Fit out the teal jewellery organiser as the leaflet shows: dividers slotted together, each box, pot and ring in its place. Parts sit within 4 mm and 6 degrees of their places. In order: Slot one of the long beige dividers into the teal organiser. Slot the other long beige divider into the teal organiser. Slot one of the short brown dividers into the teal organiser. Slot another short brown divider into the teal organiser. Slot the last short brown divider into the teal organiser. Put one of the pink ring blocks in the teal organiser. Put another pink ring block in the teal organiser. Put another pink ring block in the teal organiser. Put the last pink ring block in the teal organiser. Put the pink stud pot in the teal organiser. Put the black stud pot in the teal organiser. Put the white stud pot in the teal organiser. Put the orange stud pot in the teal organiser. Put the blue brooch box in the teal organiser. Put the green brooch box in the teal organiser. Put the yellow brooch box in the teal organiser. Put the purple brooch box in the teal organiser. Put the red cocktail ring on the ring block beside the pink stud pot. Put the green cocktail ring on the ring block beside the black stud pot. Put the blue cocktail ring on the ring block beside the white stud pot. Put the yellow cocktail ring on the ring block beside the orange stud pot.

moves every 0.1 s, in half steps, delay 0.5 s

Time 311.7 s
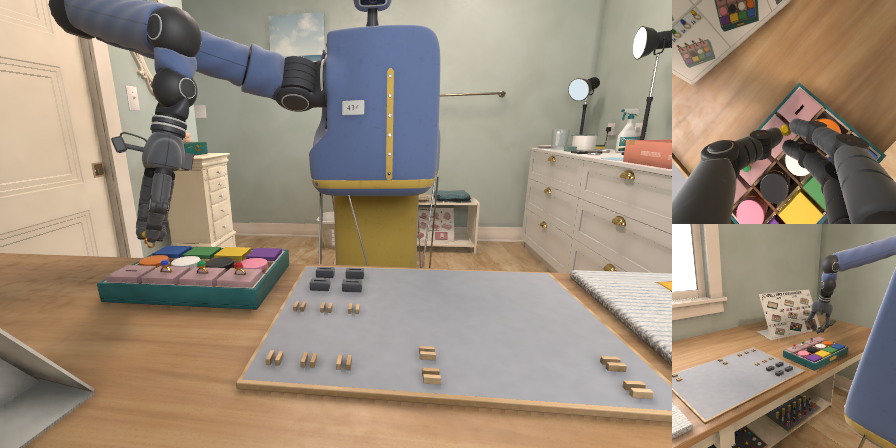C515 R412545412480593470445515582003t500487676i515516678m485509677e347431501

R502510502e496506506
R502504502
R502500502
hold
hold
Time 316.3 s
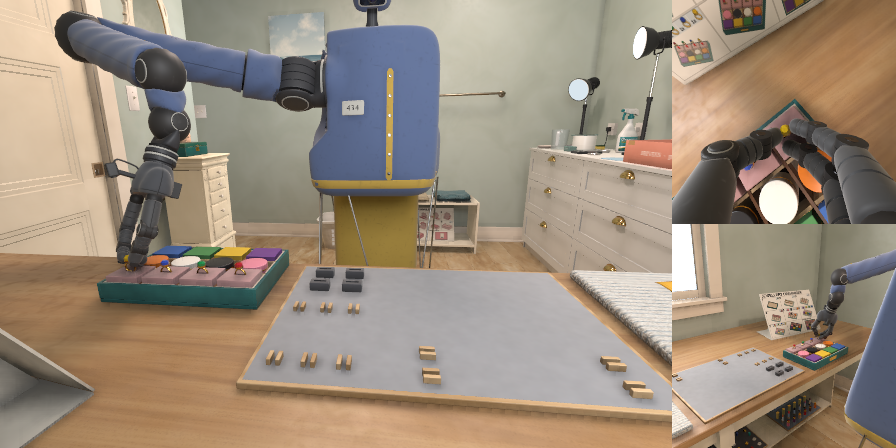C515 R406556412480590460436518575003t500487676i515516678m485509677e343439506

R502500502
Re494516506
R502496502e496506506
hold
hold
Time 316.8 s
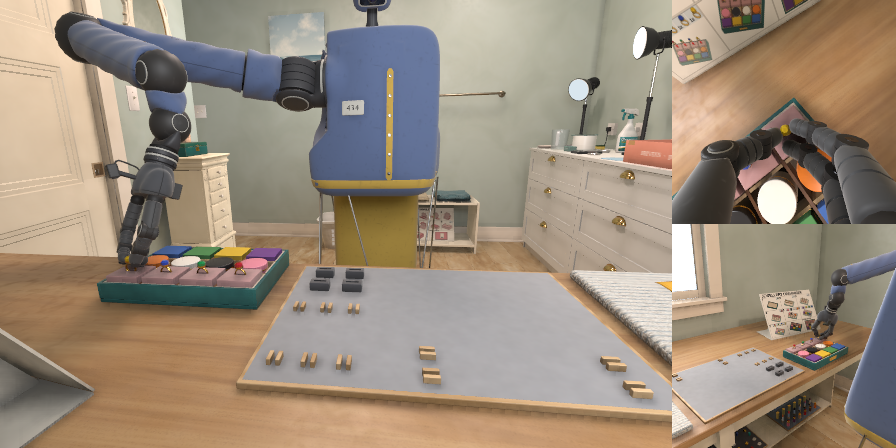C515 R406556412480590460436518575003t500487676i515516678m485509677e342440506

hold
hold
hold
Rt500502500i500496499
Rt500501500i500498500
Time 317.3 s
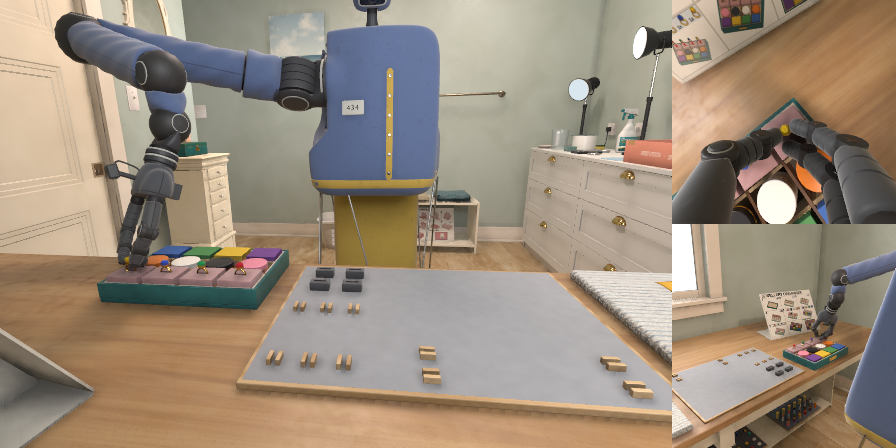C515 R406557412480590460436518575003t500487676i515516678m485508677e342440506

Rt500499500i500501500
Rt500498500i500502500m500502500
Rt500497499i500503499m500504500
Rt500496500i500504500m500505500
Rt500497500i500502500
Ri500499500
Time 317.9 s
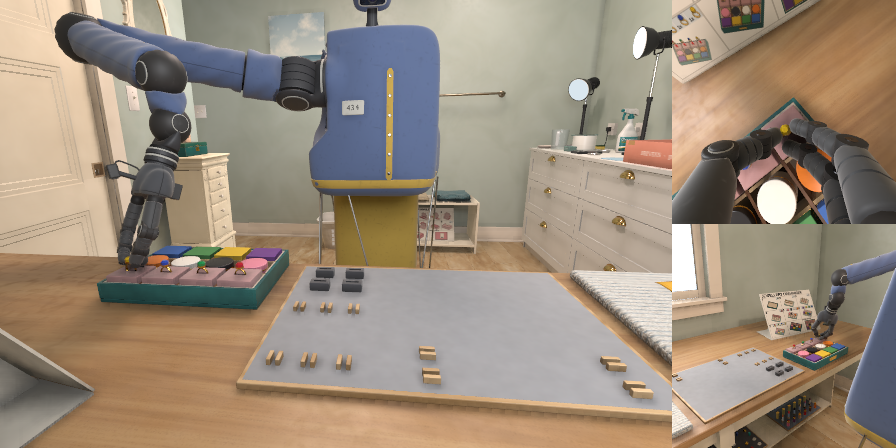C515 R406557413480590460436518575004t500486677i515517678m485509677e342440506

hold
R502496502i500498500m500502501
hold
R502496502
R502494502
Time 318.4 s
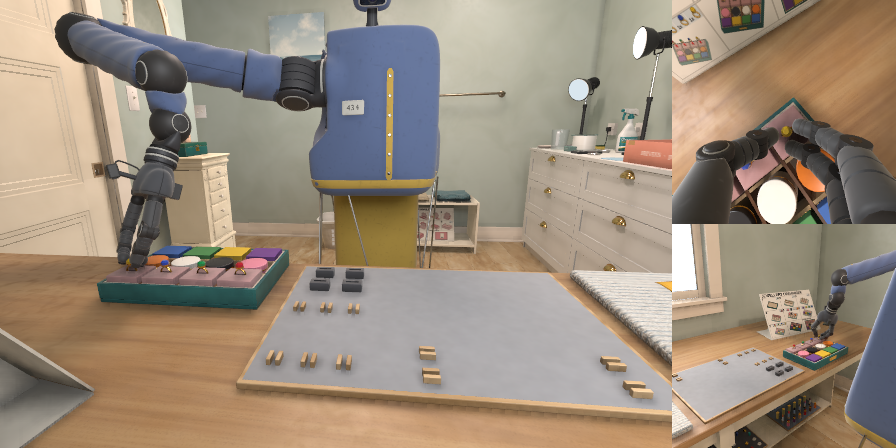C515 R406556413480590460436518575012t500482676i515520678m485513676e342440506

hold
Rt500499500m500503500
R502496502
Rt500499500m500503500
Rt500499500m500502501
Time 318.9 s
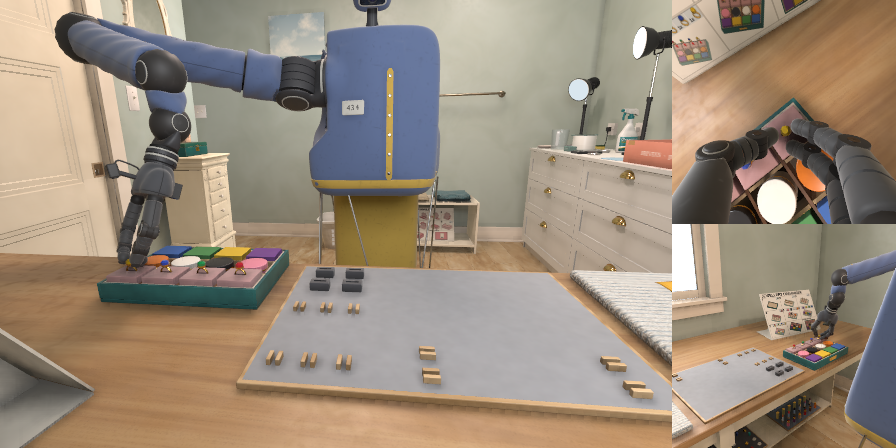C515 R405556413480590460436518575012t500482677i515518678m485514677e342440507

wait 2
R502482500t500497500i500503500m500504500
R502470500500502500500m500505500
R502466500504510498500m500503500
R502470498510520495500
R502478496516530491500
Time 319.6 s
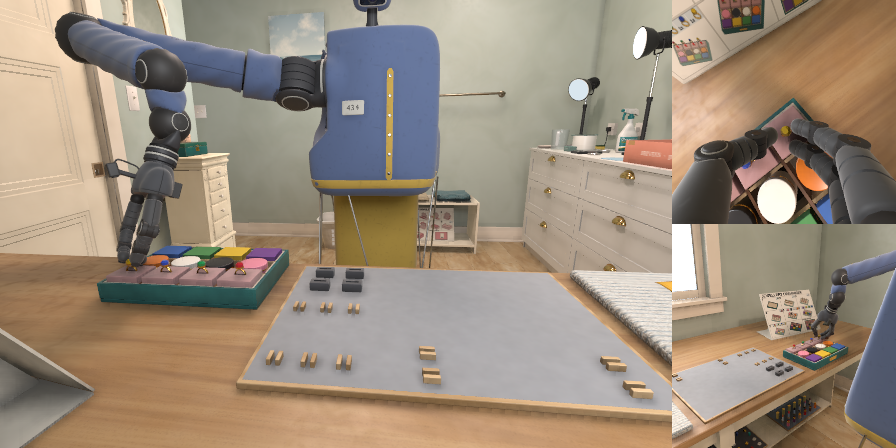C515 R405556413480590460436518575015t500480677i515518678m485518678e342440507

R500488496519538489500e524472459
R500492496519542485500e522482463
R498492496519542483500e515490475
R496494496517544481500
R496494496515544481500
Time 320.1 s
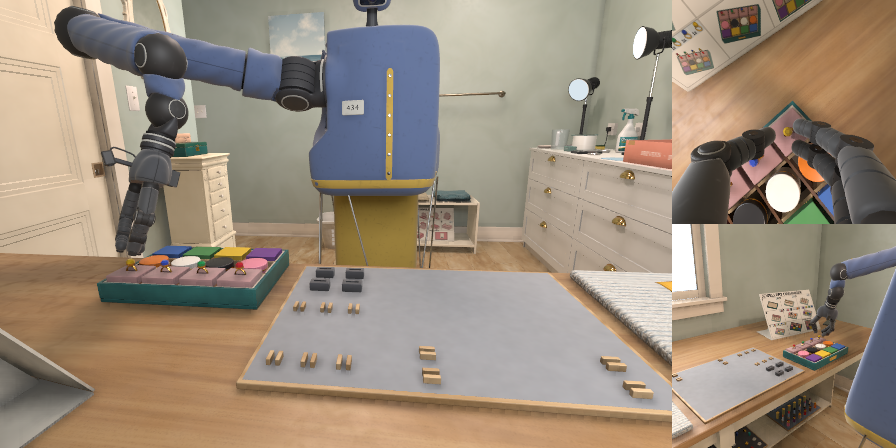C515 R405550412479591465442517580021t500477677i515521678m485521678e344436505

R498494496513542481500
R498496498511536481500
R498498498507526486500
R500496500503516490500
R502496500502510494500
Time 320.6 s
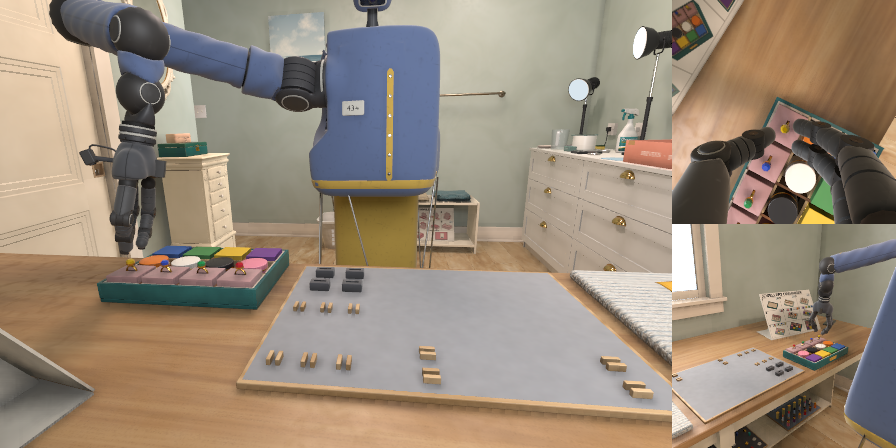C515 R404549411486599490484507598021t500477677i515521678m485521678e349432496

R500498500500508496500
hold
hold
hold
hold
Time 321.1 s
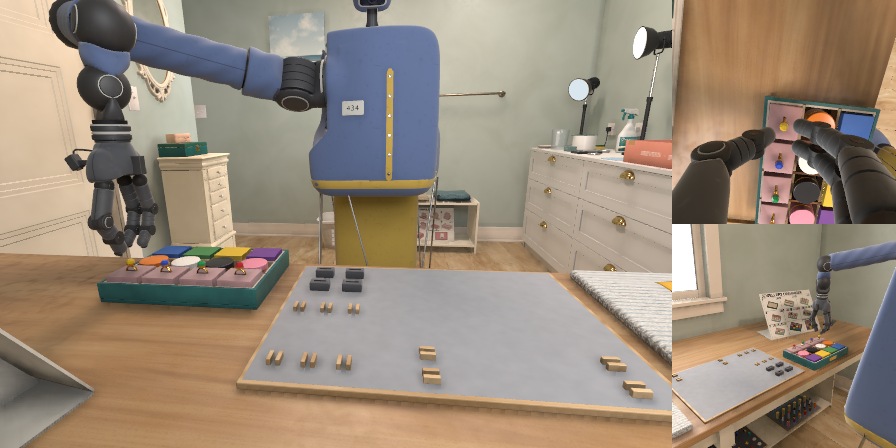C515 R404548411499600500511500599021t500477677i515521678m485521678e347434498

hold
R506478506e502490502
R512460507t500496500i500505500m500504500e504480504
R529440514t500487500i500513500m500513500
R543430521t500480500i500521500m500520500
R548430525502500500500t500480500i500520500m500520500e516448501
R543438523e520440501
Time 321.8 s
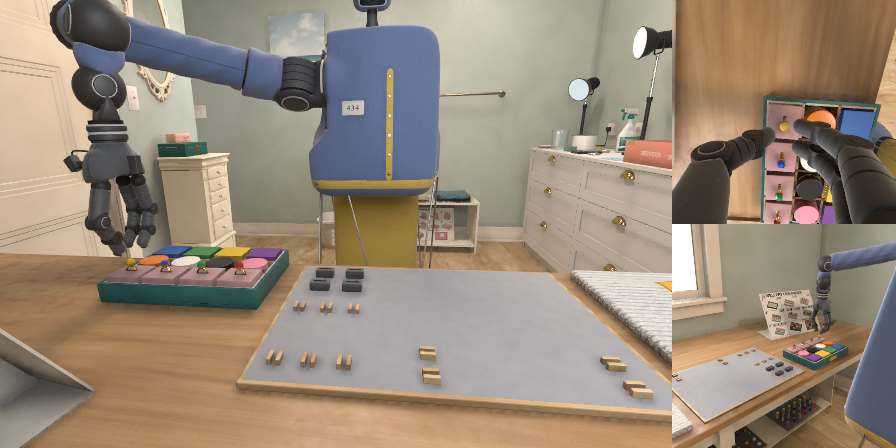C515 R404548411500600500513500599021t500477677i515521678m485521678e347434499

R535452516e516450503
R523468513e514458505
R512480507e510472503
R510486505
hold
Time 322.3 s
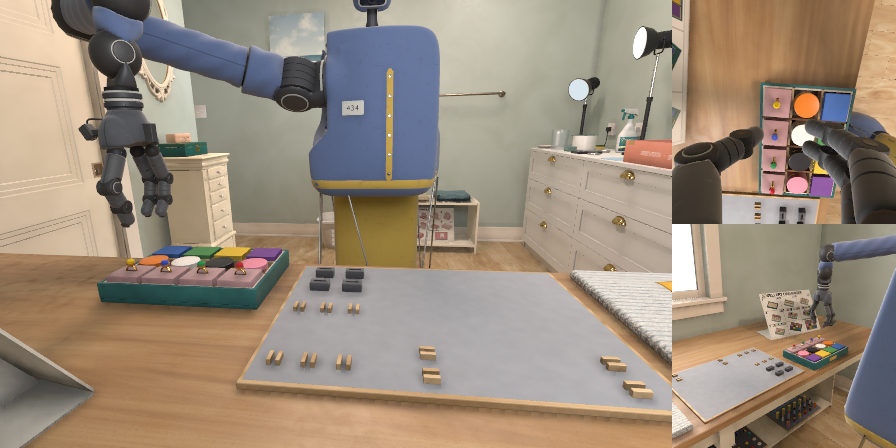C515 R413532415500600500513500599063t500456677i515542678m485542678e350422500

R504494504
hold
hold
hold
hold
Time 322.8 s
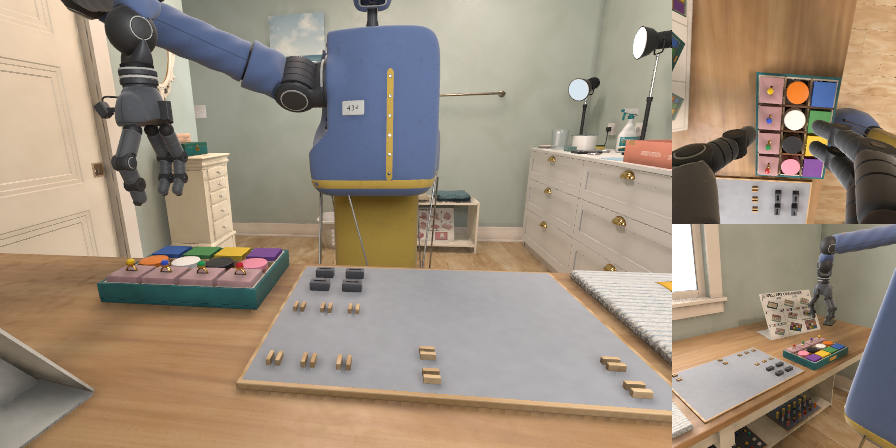C515 R417526418500600500513500599070t500453677i515545678m485545678e353415501

hold
hold
hold
hold
hold
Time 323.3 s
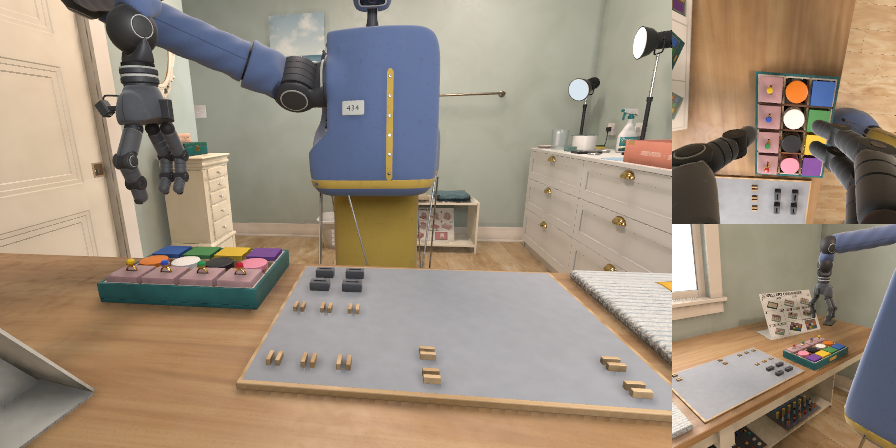C515 R417525418500600500513500599070t500453677i515545678m485545678e353415501

hold
hold
hold
hold
hold
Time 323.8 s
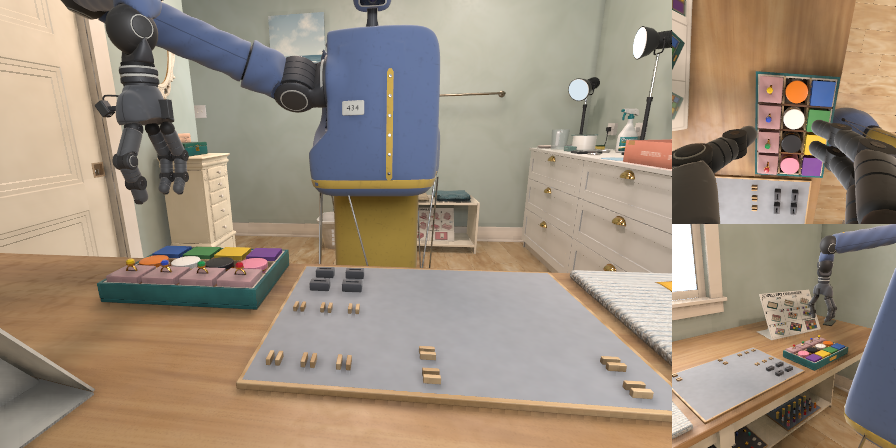C515 R417525418500600500513500599070t500453677i515545678m485545678e353415501

done
